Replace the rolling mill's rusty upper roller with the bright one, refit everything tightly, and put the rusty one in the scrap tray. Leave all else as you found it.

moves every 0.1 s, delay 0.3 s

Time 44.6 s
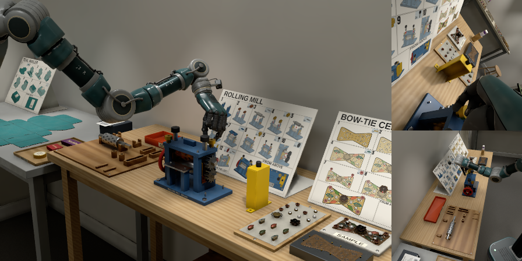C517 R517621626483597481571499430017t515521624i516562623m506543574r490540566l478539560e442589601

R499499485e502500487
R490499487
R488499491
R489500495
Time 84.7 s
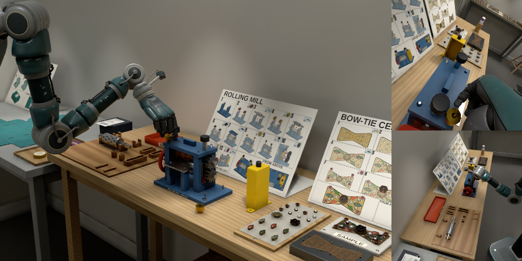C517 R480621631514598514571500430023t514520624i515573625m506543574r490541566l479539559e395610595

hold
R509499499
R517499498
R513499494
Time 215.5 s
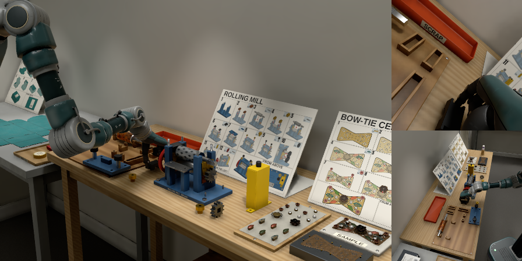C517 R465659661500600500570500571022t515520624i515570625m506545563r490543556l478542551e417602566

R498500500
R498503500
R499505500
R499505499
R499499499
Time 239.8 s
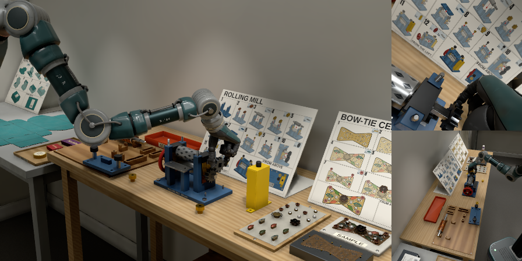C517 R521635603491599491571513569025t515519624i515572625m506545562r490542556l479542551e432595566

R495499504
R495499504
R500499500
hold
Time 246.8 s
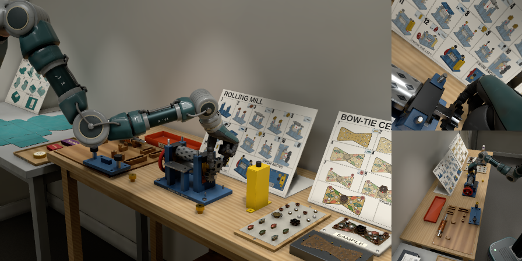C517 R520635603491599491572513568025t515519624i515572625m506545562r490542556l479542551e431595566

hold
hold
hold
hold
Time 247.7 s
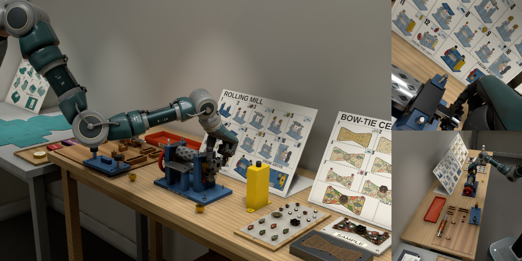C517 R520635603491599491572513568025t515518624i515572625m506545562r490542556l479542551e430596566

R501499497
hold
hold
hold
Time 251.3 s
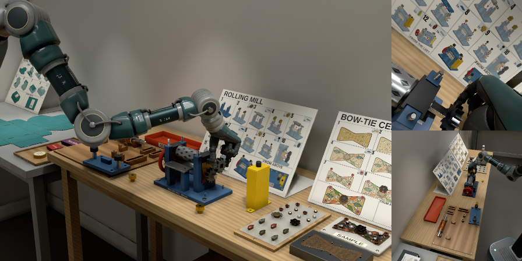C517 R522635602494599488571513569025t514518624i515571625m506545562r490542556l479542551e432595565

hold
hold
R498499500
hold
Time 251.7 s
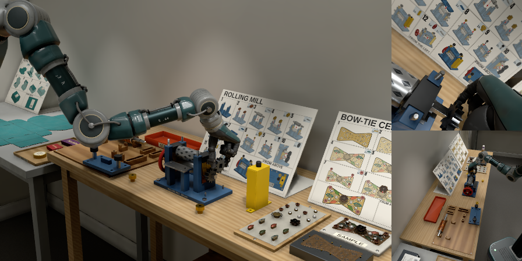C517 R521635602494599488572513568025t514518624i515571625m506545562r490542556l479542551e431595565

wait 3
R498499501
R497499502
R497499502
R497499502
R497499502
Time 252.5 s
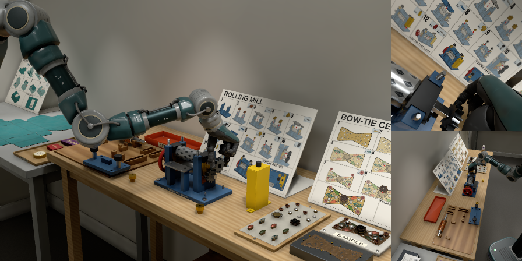C517 R521635602494599488572513568025t514518624i515571625m506545562r490542556l479542551e430595565

R497498502
R497498503
R496499503
R495499503
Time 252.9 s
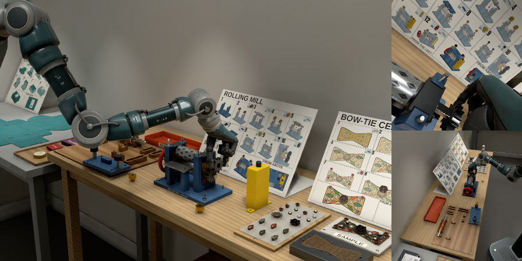C517 R520635603494599488572513568025t514518624i515571625m506545562r490542556l479542551e430596565

R496499502
R497499501
hold
hold
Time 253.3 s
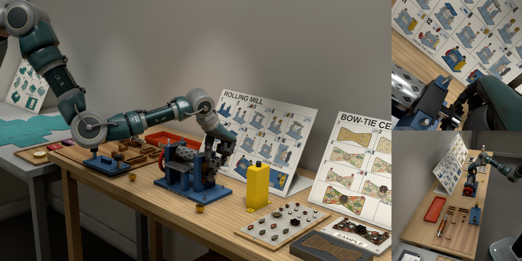C517 R519635604494599488572513568025t514518624i515571625m506545562r490542556l479542551e429596565

R499499500
R498499500503500497500
R497499499508500492500
R496499497511500488500
R496499497513500487500
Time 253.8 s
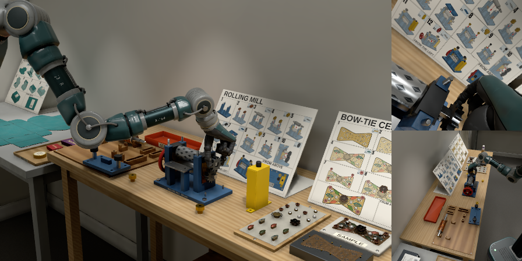C517 R519635604494599488572513568025t514518624i515571625m506545562r490542556l479542551e429596565

R497499497510500490500
hold
hold
hold
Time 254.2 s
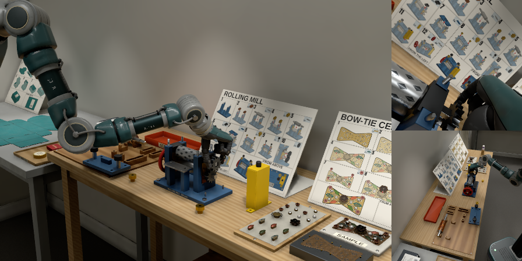C517 R518635604508600503573492568025t514519624i515572625m506545562r490542556l479542551e420601564

R498499501
R497499502
R495499504
R494499504
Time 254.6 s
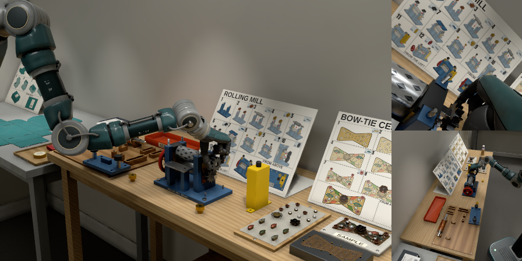C517 R518635604512599507572487568025t514519624i515572625m506545562r490542556l479542551e417602564

R494499504
R495499504
R495499504
R495499504
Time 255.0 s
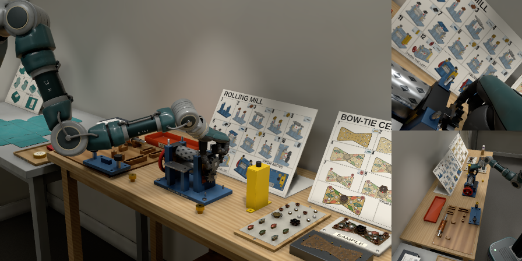C517 R517635605512599506572487568025t514519624i515572625m506545562r490542556l479542551e416602564

R495499504
R496499503
hold
hold
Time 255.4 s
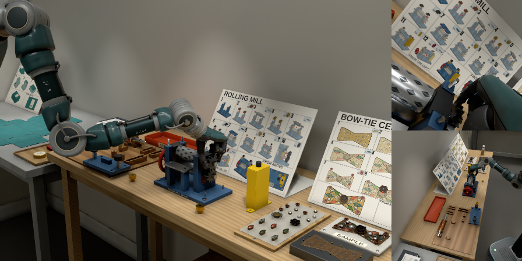C517 R515635607512599507572487568025t514519624i515572625m506545562r490542556l479542551e415603564

hold
Rt501505500i501495499
Rt499500500i500499500
Rt500499500i500501500
Rt500499500i500502500
Rt500498500i500502500
R499500500t500497500i500502500
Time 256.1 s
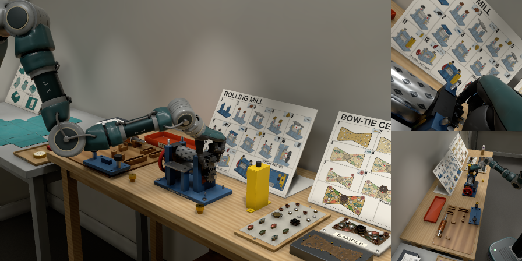C517 R515635608512599507572487568026t514518624i515573625m506545562r490542556l479542551e415603565

Rt501493500i500507500m500499504r500500503l500500502
Rt501496500i500507500m500498507r500499504l500499503
Rm500498507r500497504l501498506
Rm500500506r500499505
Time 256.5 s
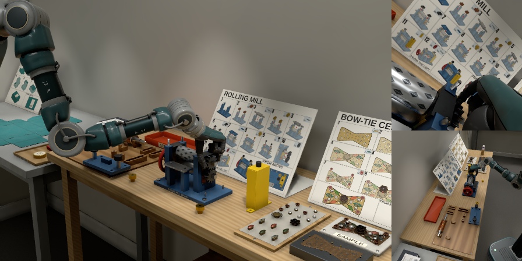C517 R515635608512599507572487568030t514515624i515575625m506545562r490542556l479542551e415603565

R499496500m500500505r500500504l500500503
R499490500r500501503l500500502
R499484500r500500502l500500502
R499479500r500500502
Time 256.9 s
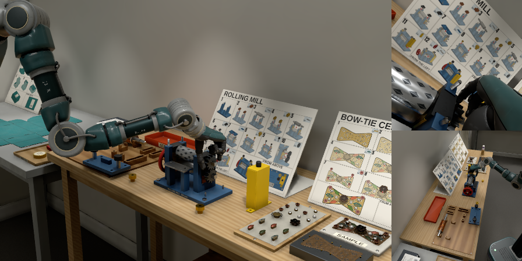C517 R515635608512599507572487568036t515511624i515582625m506543570r490540562l479540557e415603565

R499478500l500499501
R499481500
R499488500
R499494500
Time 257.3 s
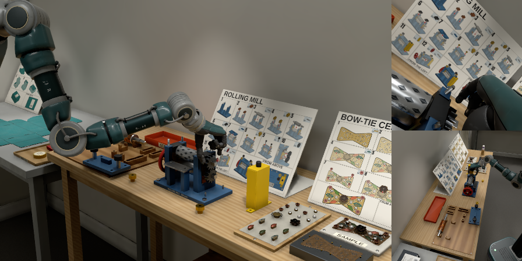C517 R515629608512599507572487568036t515511624i515582625m506543574r490541565l479540559e416602564

hold
hold
hold
Rt500497501i501504501m500500505
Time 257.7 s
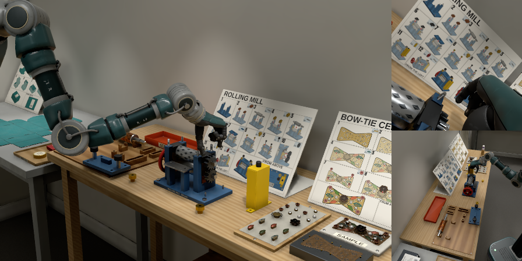C517 R515624608512599507572487568036t515511624i515582625m506543574r490541566l478539560e418601563

Rt500490501i503512501m499505523
Rt500483500i506517500m498524542
Rt500481498i506517498m498555543
Rt500487498i505511498m500552525
Rm503537506
Rm502516500
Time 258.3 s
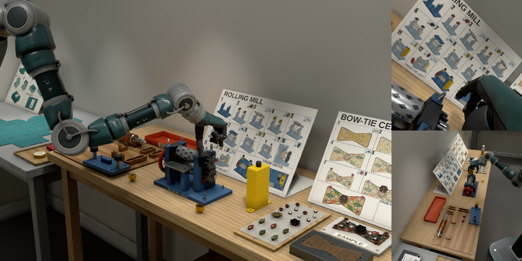C517 R515624608512599507572487568056t515501625i518595626m505549600r490541566l478539560e418601563

hold
R498498500t500502501i501498501m500496500
R497490501t500508501i501492501m500488500
R495483504t500512501i500489501m500489500e504499503
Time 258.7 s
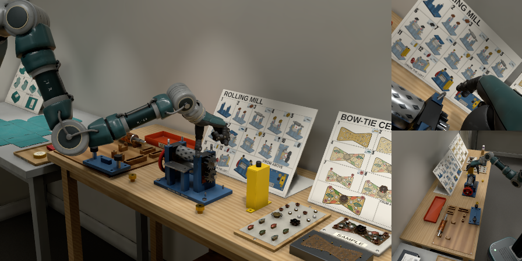C517 R515624608512599507572487568096t515488623i523606624m506604625r490541566l478539560e418601563

R484483513t500513501i500488500m500488500e498503506
R471489523500500501500i500489500m500488500e489507507
R462494529i500489500m500488500e483509509
R459497532500499501500t500503498i500489500m500488500e480510511
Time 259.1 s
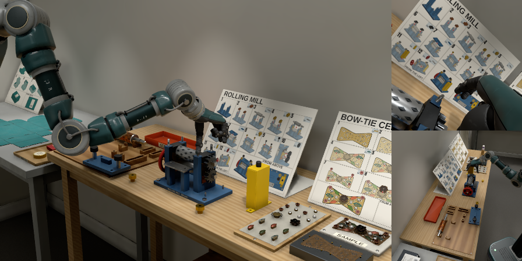C517 R514620608512599507572487568087t515494624i524597626m506596625r490541566l478539560e418601563

R459499533t500508499i500489500m500488500e479509513
R459500533499499501500t500510500i500488500m500489500
R459500534t500512500i500495500m500494500
R459500533500499501500t500511500i500494500m500496500e488503498
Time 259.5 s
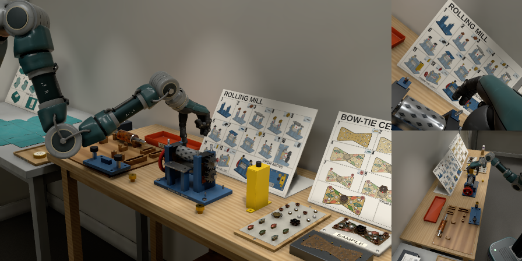C517 R500617619511599507572487568062t515504625i524582626m506581626r490541566l478539560e410605566

R458499533t500510500e498497483
R458499531500499501500t500502499i500495499m500497499e506493478
R458502530t500501500i500499500m500500499e510492481
R457506529500499502500t500501500e510493484
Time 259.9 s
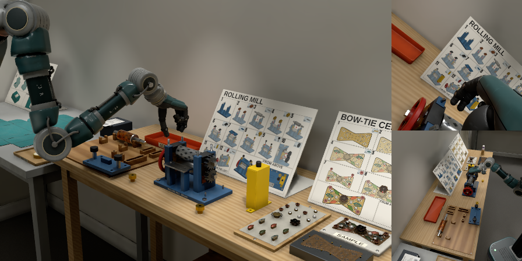C517 R482617634510599506571489569038t515518624i524572626m506570626r490541566l478539560e402608570

R455512525t500506500i500498500m500498500r500500499l501500499e504495488
R455518521t500502500i500501500m500500501r500499500l501500500e497497490
R455524516500499501500t500501500i500501500e495497488
R456526513r500500501e497496488
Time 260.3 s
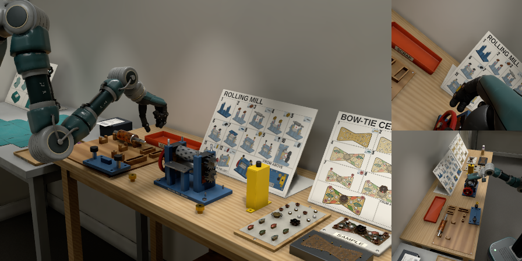C517 R464618647509599505571490570032t515522624i524569626m506569625r490541566l478539560e404605562

R457528511500499501500e496497490
R458528510500499502500e498498493
R459527510e502498496
R462525509e501500499
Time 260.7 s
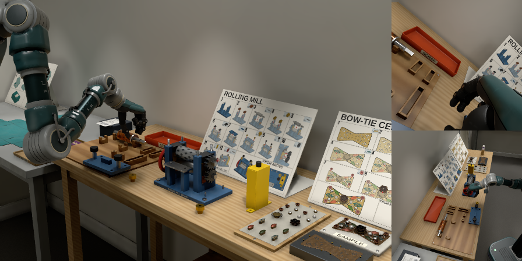C517 R445628654508600505570491570029t515525624i524569626m506569626r490540566l479539559e403604557

R469520508500499501500e495502502
R477514506e497501502
R487507503e502500501
hold
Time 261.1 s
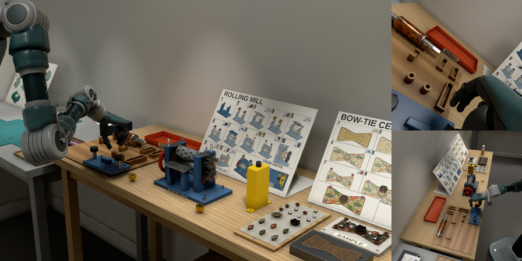C517 R428640658506600505570492571029t515525624i524569626m506569626r490540566l479539560e402604556

hold
hold
R499500500
hold
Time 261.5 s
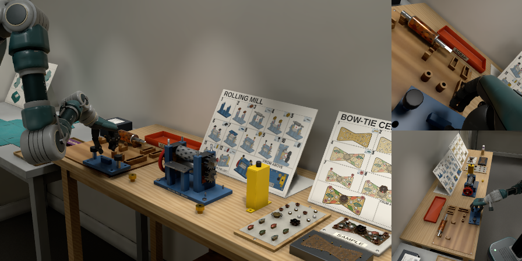C517 R422643660505600505570493572029t515525624i524569626m506569626r490540566l479539560e401604556

R499503500
R498509500500499500500
R497514500
R497517501500498499500
R497517501
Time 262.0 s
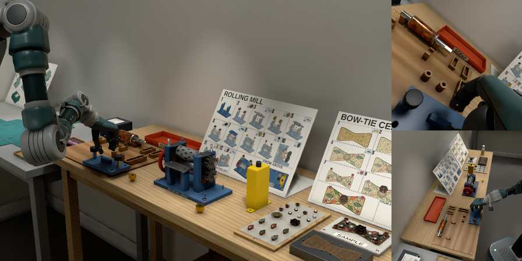C517 R422644660505600505569493572029t515525624i524569626m506569626r490540566l479539560e401604556

R498516501500498500500
R498511500
hold
hold
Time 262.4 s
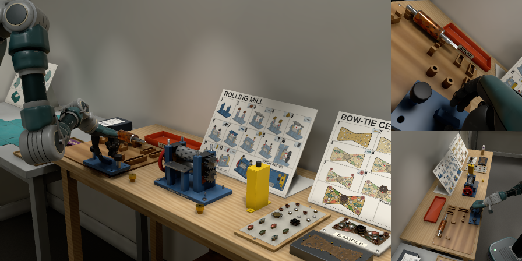C517 R422651660506600505568493573029t515525624i524569626m506569626r490540566l479539560e400604556

R499500500
hold
R499501500
R499502500
R499500500
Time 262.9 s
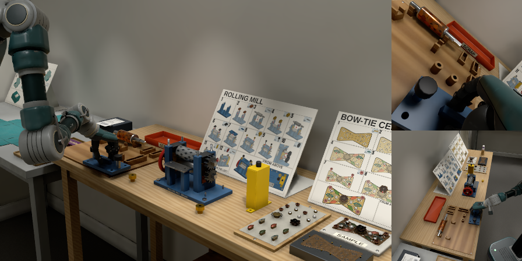C517 R421654660505600505567493574029t515525624i524569626m506569626r490540566l479539560e400604556

Rt500499500
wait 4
Rt500501501i500497500m500497500
Rt500504501i500494500m500494500
Rt500505500i500494500
Rt500507500i500494500m500494500
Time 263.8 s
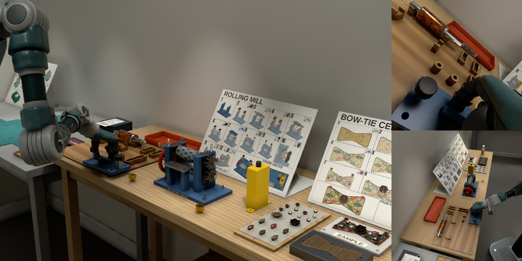C517 R421654660505600505567493574030t515524624i524569626m506569626r490540566l479539560e400604556

R500500500t500506500i500494500m500494500
Rt500505500i500494500m500494500
Rt500506499i500494499m500499499
Rt500502499i500498499m500498499
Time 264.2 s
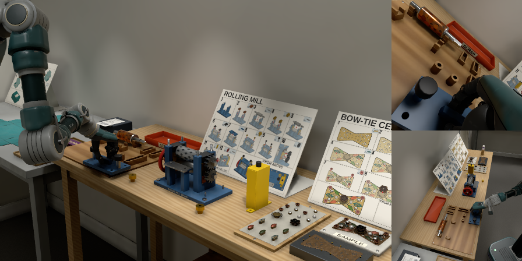C517 R421654660505600505567493574018t515529625i524563626m506562626r490540566l479539560e400604556

Rt502523491i497488495m499488494r500500498l500500499
Rt506543475i495477489m499477487r500500497l500500498
Rt510555458i493468482m498469480r500500497l500500497
Rr500500497
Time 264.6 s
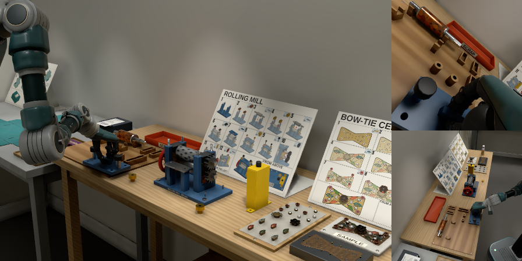C517 R421654660505600505567493574011t515533625i524559626m506560626r490540566l479539560e400604556

Rt511553459r500500497l501501497
Rr500500497
Rr500500497l501501498
Rr500500497l500500498
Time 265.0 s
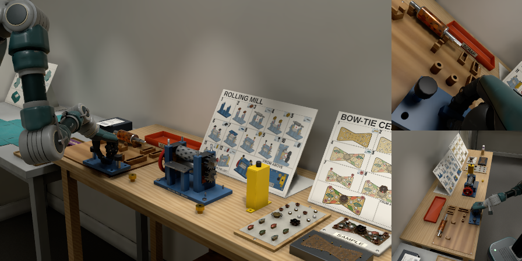C517 R421654660505600505567493574007t515536624i524558625m506558625r490540562l479539556e400604556

R499496500
R499492500r500501498l500500498
R500486499
R502481499
R505479497r499501499l500501499
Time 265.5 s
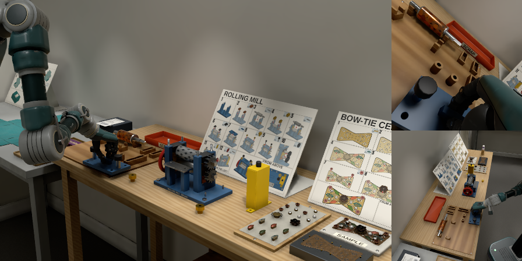C517 R421654660505600505567493574007t515536624i524558625m506558625r490540558l479540553e400604556

R507477495500501500500
R510479493
R512482493r500501499l500501499
R513483493500501500500
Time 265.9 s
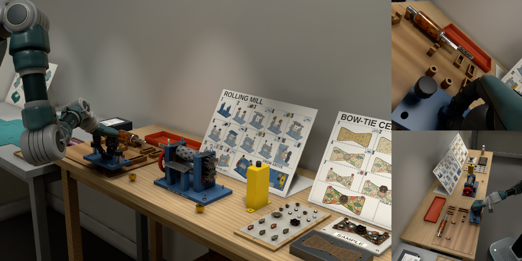C517 R423648660505600505567493574007t515536624i524558625m506558625r490541557l479540552e401604555

R513483493
R512484493
R512484493500501500500
R512484493e513494495
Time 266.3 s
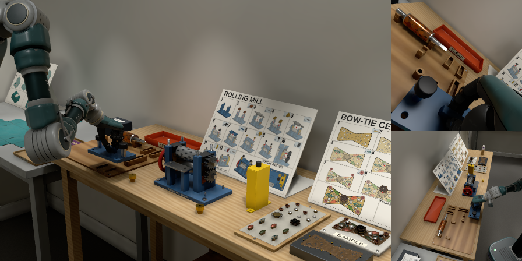C517 R428641657505600504568493573007t515536624i524558625m506558626r490542556l478542551e405602554

R512484493500501499500e513493495
R512484493500501500500e512494495
R513483493500502500500e511494496
R512484493e511494495
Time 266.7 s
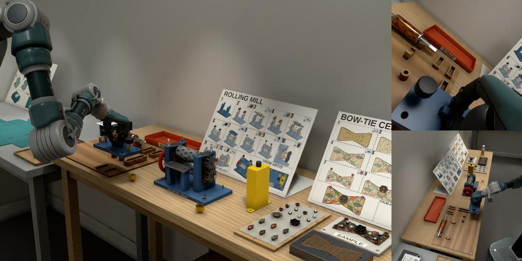C517 R434635654505600504569493572007t515536624i524558625m506558625r490542556l478542550e409600552

R512484493e511493495
R513484493500501500500e511493495
R513484493e511493495
R513485493e511493495
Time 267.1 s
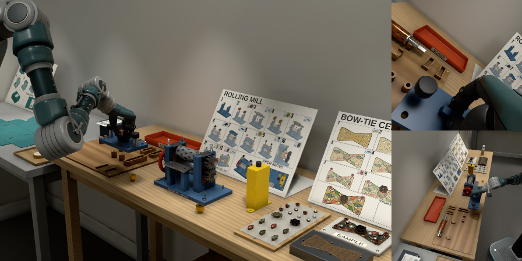C517 R440630651505600504570493571007t516536624i524558625m506558626r490542556l478542550e414597550

R513485493t509552460r500501500e510493495
R513484492500501500500e510492495
R513485492e510492494
R514486492e510492494
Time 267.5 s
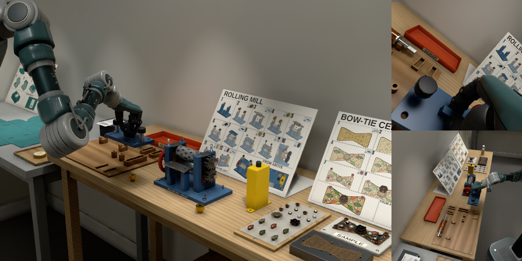C517 R446624649505600504571494570007t516536624i524558625m506558626r490542556l478542550e418595548

R514487492500500499500e510491494
R515488492e509491493
R515489492e508491494
R516490492e507491493
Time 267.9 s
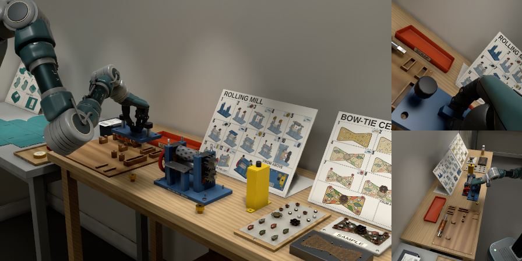C517 R452619645505600504572494570007t515536624i524558625m506558626r490543556l478542550e421591546

R516492492e507491493
R516494491
R517496490
R517496491
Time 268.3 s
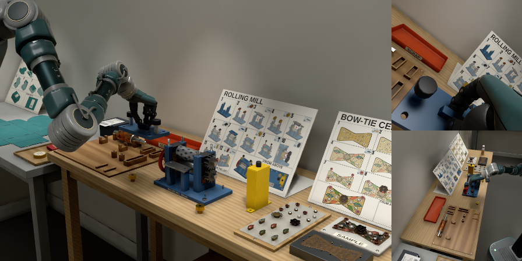C517 R459616642505600504571493570007t515536624i524558625m506558626r490543556l478542550e424588543

R516496491
R516497491
R517497491
R517497491
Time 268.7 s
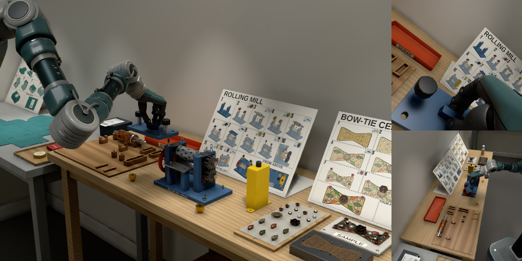C517 R467615638505600504572493570007t515536624i524558625m506558626r490543556l478542550e426585540

R517497491
R517497492
R516497492
R516496491
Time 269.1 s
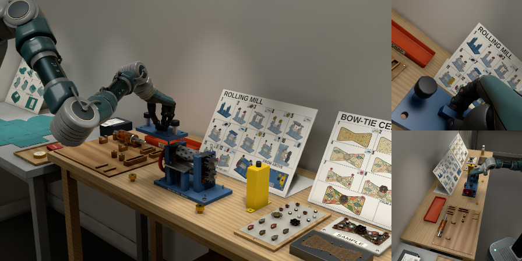C517 R475615635505600504572493570007t515536624i524558625m506558626r490543556l478542550e427582538

R516497491
R517497491
R517497491e508491497
R517497491
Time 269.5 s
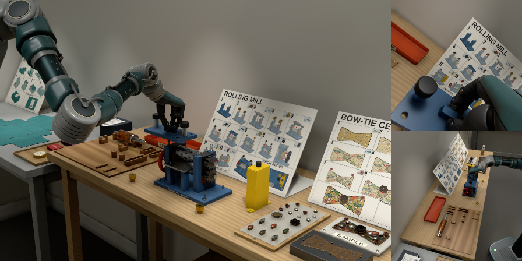C517 R483615631505600504572493570007t515536624i524558625m506558626r490543556l478542550e428580537

R516497492
R515497492
R514497492
R510499494
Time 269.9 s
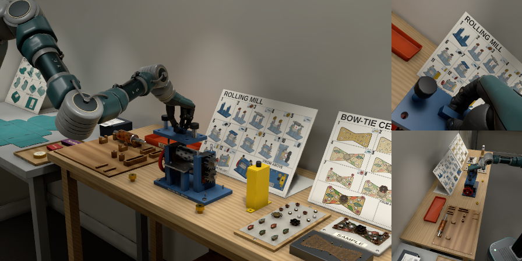C517 R490615627505600504572493569007t515536624i524558625m506558626r490543556l478542550e431577536

R505502497
R501501499
hold
hold
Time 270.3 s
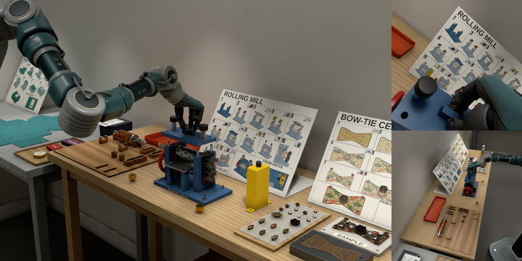C517 R497615624505600504572493569007t515536624i524558625m506558626r490543556l478542550e432576535

hold
R499498501500499500500
R499499502
R499499502
hold
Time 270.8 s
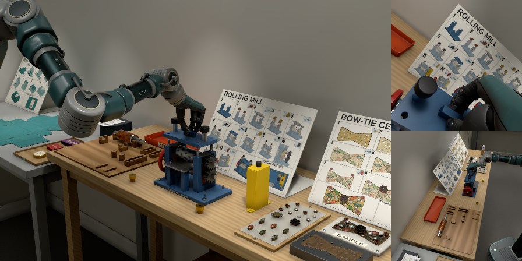C517 R498616624505600504572493569007t515536624i524558625m506558626r490543556l478542550e432576535

hold
hold
hold
hold
